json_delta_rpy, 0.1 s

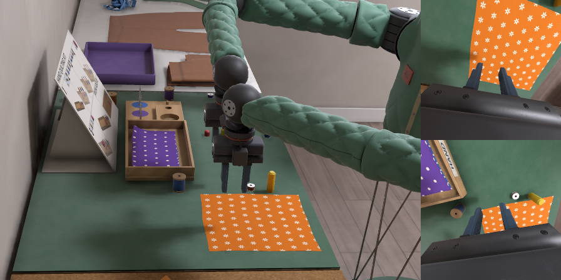R 701 73 106, 0 -1 -100, -99 12 0, 37. L 724 261 105, 1 -1 -100, -99 12 -1, 35. Camera 1134 1622 891, -22 -88 -43, -97 22 6

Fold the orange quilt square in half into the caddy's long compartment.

{"right": {"position": {"x": -9.4, "y": 14.8, "z": 0.1}, "grip": 0.35}, "left": {"position": {"x": -9.5, "y": 14.7, "z": 0.0}, "rotation": {"roll": 0.1, "pitch": 0.2, "yaw": 0.0}}}
